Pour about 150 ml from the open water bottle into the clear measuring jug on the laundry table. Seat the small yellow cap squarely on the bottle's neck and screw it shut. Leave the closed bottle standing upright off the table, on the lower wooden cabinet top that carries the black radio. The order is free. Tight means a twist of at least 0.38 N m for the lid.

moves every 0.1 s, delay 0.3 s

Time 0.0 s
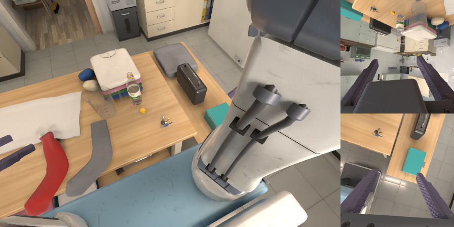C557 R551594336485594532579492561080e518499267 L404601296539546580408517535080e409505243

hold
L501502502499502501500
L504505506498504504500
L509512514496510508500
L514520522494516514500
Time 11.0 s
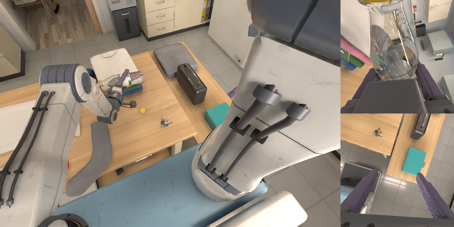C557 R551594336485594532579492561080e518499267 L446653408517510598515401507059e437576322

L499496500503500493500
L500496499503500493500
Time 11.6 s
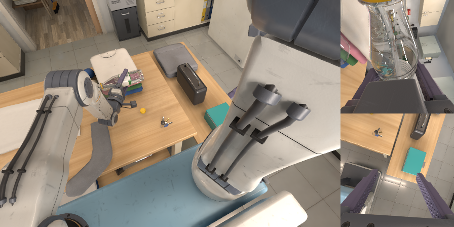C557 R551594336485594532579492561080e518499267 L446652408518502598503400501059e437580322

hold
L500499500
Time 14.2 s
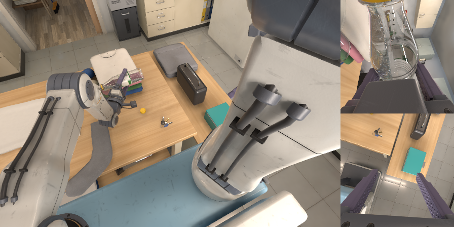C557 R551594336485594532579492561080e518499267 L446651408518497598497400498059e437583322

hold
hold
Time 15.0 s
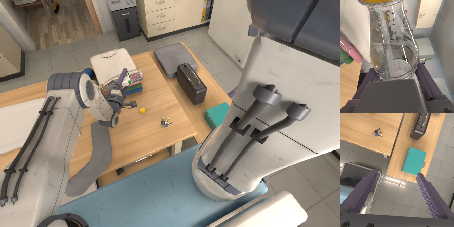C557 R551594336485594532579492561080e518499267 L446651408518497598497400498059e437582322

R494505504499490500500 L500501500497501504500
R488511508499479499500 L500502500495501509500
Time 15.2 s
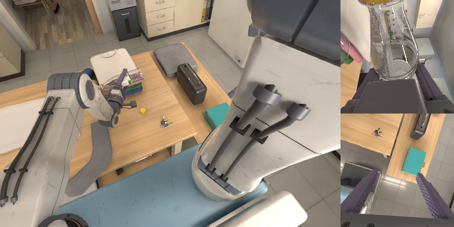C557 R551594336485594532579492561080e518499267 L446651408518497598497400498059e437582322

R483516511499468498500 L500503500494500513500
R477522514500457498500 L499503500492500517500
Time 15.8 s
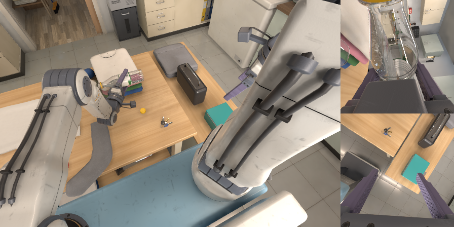C557 R546599339478594525556492582080e525498274 L446652408518506598509401504059e436578322

R470528515505442500500 L493499496491501522500
R471529514506442501500 L494499493492502521500
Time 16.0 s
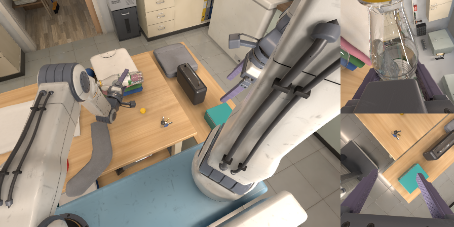C557 R541603342472594518529491595080e529497281 L445652408517513598520403510059e436574322

R472529514507442502500 L498499490494504520500
R472529514508442502500 L505500485496508519500
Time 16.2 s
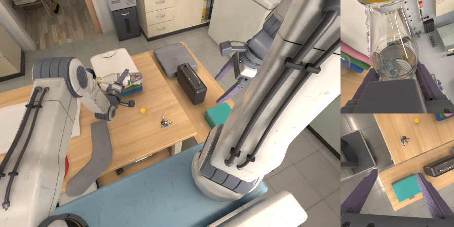C557 R536608345469594510498489599080e533498289 L444652407515521597533407515059e437569322

R473529514509442503500 L512501481499512518500
R473529514510442504500 L517504478501515518500
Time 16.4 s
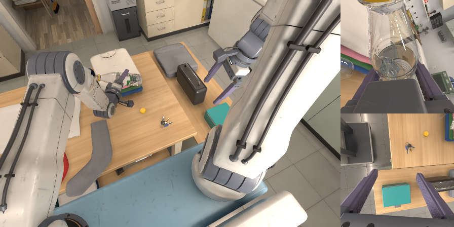C557 R531613347466594502467486593080e535500298 L443652406513527595544412519059e437566321

R473530515510442504500 L520507477502516517500
R474530515510442505500 L522510476503517517500
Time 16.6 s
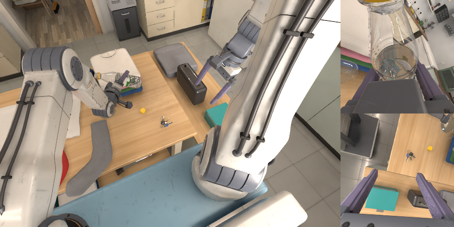C557 R527617349466594494439483577080e536502306 L443652404513531594554418520059e437563321

R474531515510442505500 L522512475503517516500
R474531516510443506500 L522514475502518516500
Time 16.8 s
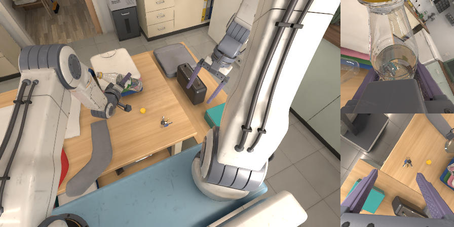C557 R523622352467594488418478553080e535505314 L446653401517533593563424516059e437561320

R473531516510443507500 L521514475502518516500
R473531517510443507500 L521515475502518517500
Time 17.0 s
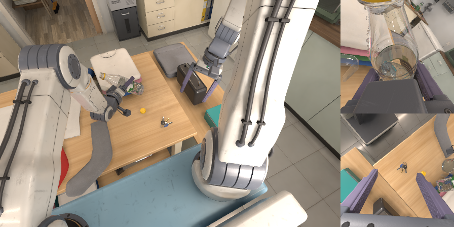C557 R518627354470594483406474523080e533509321 L449654397522534592571430508059e437561320

R473532517510443507500 L522515474502517517500
R473532517510443508500 L522515474503517517500
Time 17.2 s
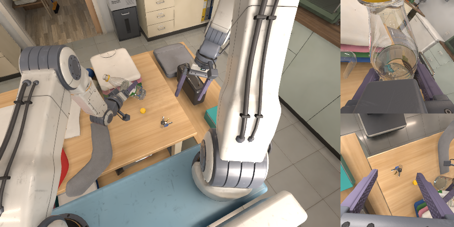C557 R514632357473594479405471491080e530513327 L453656393528535590578437500059e437562321

R472533518510443508500 L522514474503517517500
R471533518510443508500 L521514475503518517500
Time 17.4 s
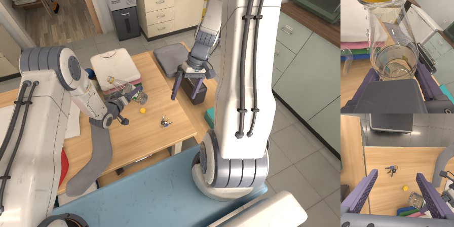C557 R510637359477594476414468460080e526517332 L456659389533537587583445492059e436563321

R470533518510443508500 L521515475502517517500
R470533518510443508500 L521515474502517516500
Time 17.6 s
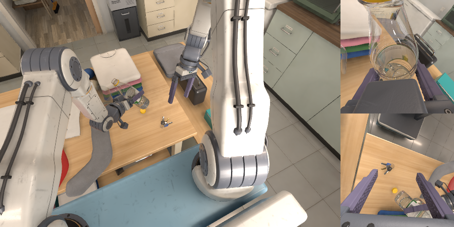C557 R506642362481595474432468434080e522522337 L460661385538539584587453483059e437564321

R470533519510442508500 L521515474502517516500
R469534520509442508500 L520515474502518517500
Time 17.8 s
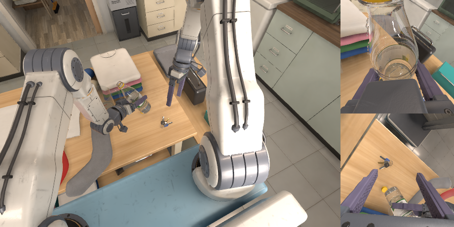C557 R501647365485595473458470415080e518526341 L463663381542541581589462474059e437564321

R467534520509442507500 L520515474502518517500
R466534519509443507500 L520516474502517516500
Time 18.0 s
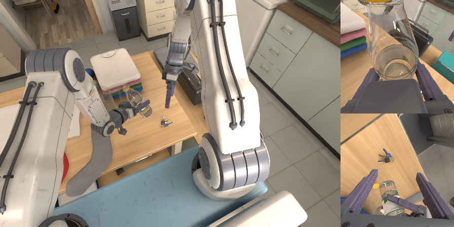C557 R496653368489596474488473404080e513531344 L467666377545545577589471465059e438564321

R465534519509443507500 L518517475502516515500
R464534519509443506500 L515519480502513513500
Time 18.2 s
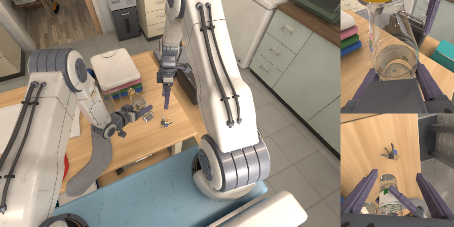C557 R491658371493597476520478405080e508536346 L470668373548548573587479456059e439564321

R463534519509442506500 L511521486501510510500
R462533518510442505500 L506521492
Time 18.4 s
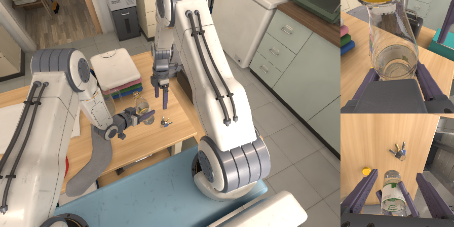C557 R486664374496598479550484415080e503542347 L473671369550552569584488447059e441564321

R462533516510443505500 L503519496
R464530514509447504500 L501514498
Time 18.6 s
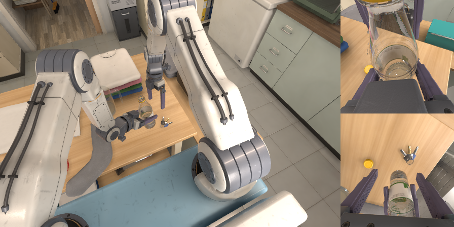C557 R481669377499599483575490434080e498547348 L476674365552555565580495441059e443565321

R467527512508454503500 L500509499
R474520509506464502500 L500504500
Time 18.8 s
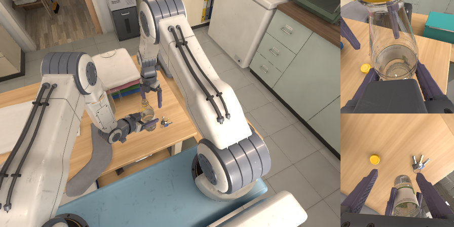C557 R474675380501599488592495461080e493552349 L477677364552557563578499437059e444568322

R481515506505475502500
R490508504503485501500
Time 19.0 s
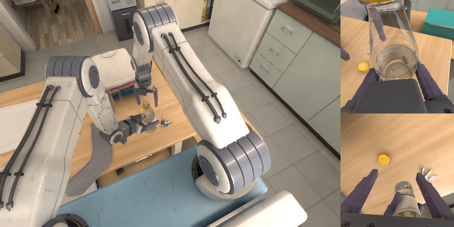C557 R468680383501600493600498491080e489558348 L477680363552557563577499437059e444570322

hold
R498501501
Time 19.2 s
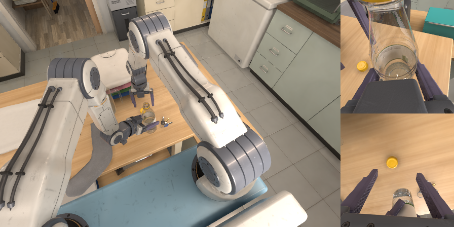C557 R464684384501600497599499513080e486562348 L477681363552557563577499437059e444571322

hold
hold
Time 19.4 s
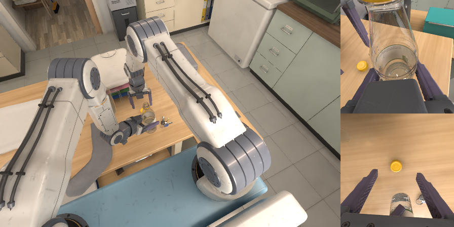C557 R462686385500600499597500524080e485564348 L477681363552558563577499437059e444571322

hold
hold
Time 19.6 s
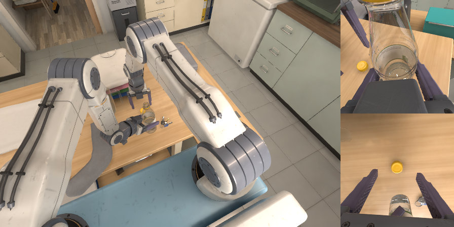C557 R461686386500600500596500526080e485564347 L477681363552557563577499437059e444571322

hold
hold
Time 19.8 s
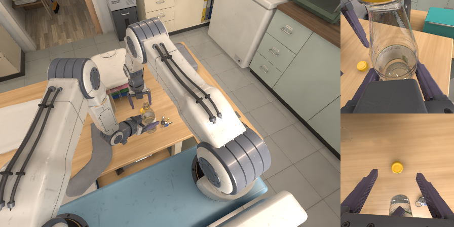C557 R461686386500600500596500526080e485564347 L477681363552557563577499437059e444571322

hold
hold
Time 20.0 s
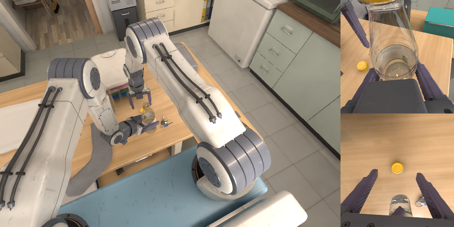C557 R461686386500600500596500526080e485564347 L477681363552557563577499437059e444571322

R500500500500500500489
R500505500
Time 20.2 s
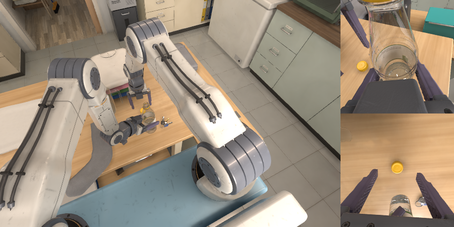C557 R461686385500600500596500526080e485564347 L477681363552557563577499437059e444571322

R500511500500500501481
R500519499
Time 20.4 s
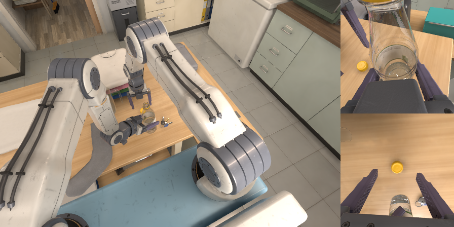C557 R461686385500600500596500526080e485564347 L477681363552557563577499437059e444571322

R500525499500500501497
R500525499500500500500
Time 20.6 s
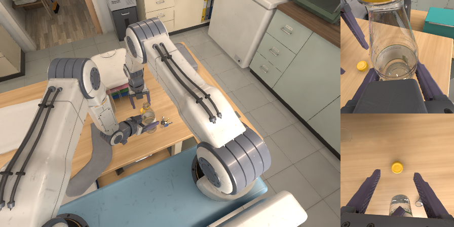C557 R461686386500600500596500526069e485564347 L477681363552557563577499437059e444571322

R500522500
R500516500
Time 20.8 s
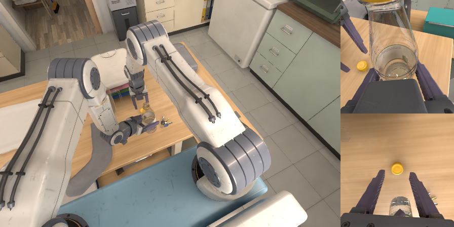C557 R461689386500600500596500526050e485566348 L477681363552558563577499437059e444571322

R500511500
R500507500
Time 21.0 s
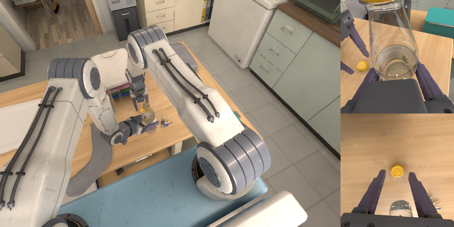C557 R461693385499600500596501526048e484570348 L477681363552557563577499437059e444571322

hold
hold
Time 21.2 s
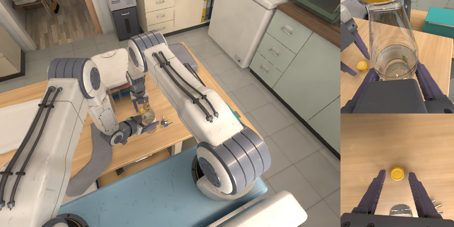C557 R461696385500600500596500526048e484573349 L477681363552558563577499437059e444571322

hold
R500500500500500500460
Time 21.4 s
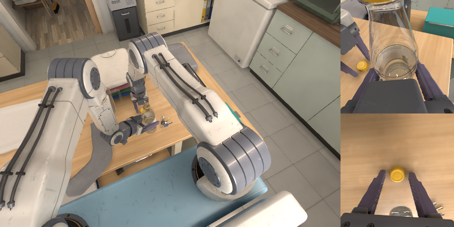C557 R461697385500600500596500526048e484574349 L477681363552557563577499437059e444571322

R500500500500500500460
R500500500500500500461
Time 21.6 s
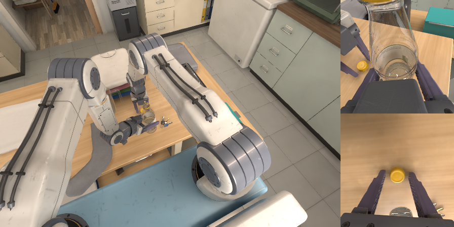C557 R461698385500600500596500526048e484575349 L477681363552557563577499437059e444571322

hold
hold
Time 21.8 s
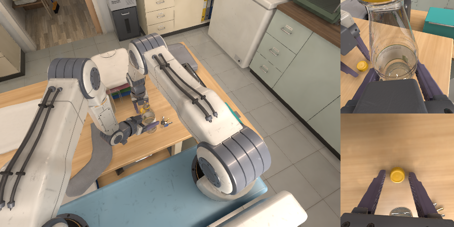C557 R461698385500600500596500526039e484575349 L477681363552557563577499437059e444571322

hold
hold
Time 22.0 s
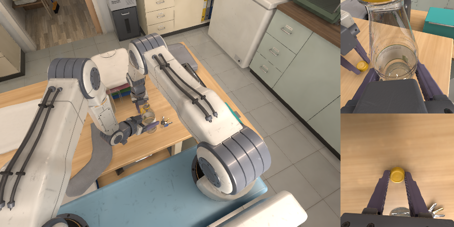C557 R461698385500600500596500526030e484575349 L477681363552557563577499437059e444571322

hold
R500495500
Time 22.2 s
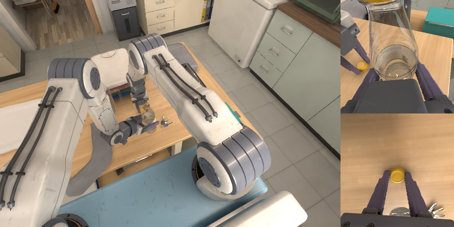C557 R461698385500600500596500526030e484575349 L477681363552557563577499437059e444571322

R500489499
R500478499
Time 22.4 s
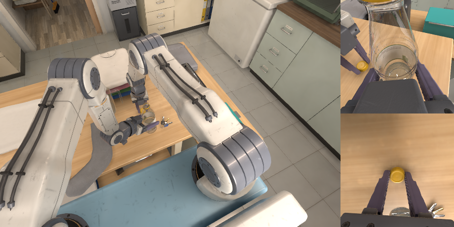C557 R461698385500600500596500526030e484575349 L477681363552557563577499437059e444571322

R501467498
R502454496
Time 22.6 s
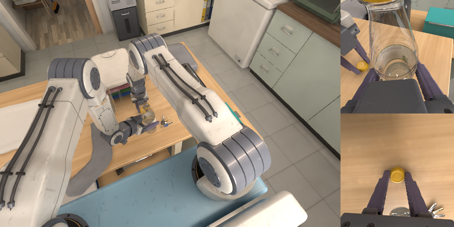C557 R461698385500600500596500526030e484575349 L477681363552557563577499437059e444571322

R503444493500499500500
R505437489499498500500
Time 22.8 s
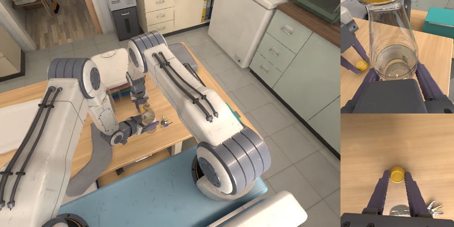C557 R461695385500600500596500526030e484572348 L477681363552557563577499437059e444571322

R507432485499497500500
R508430482499497499500
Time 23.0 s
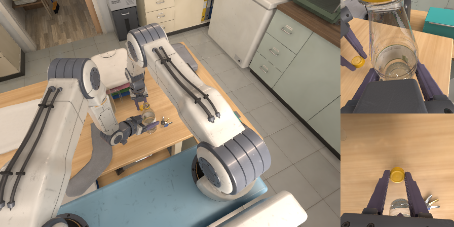C557 R461689385500600500596500526030e485566348 L477681363552557563577499437059e444571322

R509429481500497499500
R509430480500497499500
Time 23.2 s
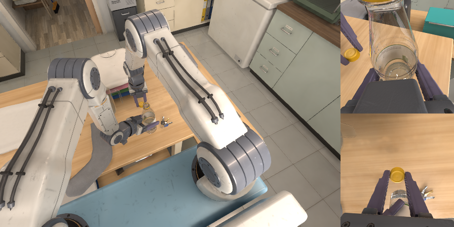C557 R462679384499600501596501527030e486556346 L477681363552557563577499437059e444571322

R509433479499497500500
R511442475499497500500
